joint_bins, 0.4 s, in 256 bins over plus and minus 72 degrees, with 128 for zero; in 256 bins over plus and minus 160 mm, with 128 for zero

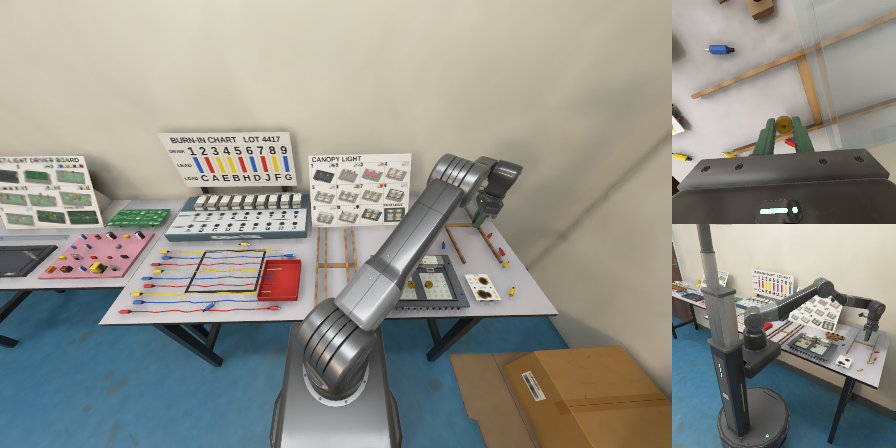R joints 44 74 27 0 79 60, 553 -565 77, 0 0 -100, 97 -24 0, 23. Torso joints 465. Base. Head 0 45. Camera -86 -3 709, 71 0 -71, 0 -100 0

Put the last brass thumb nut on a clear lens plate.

129 113 153 128 118 76 34 128 128 128 128 128 128
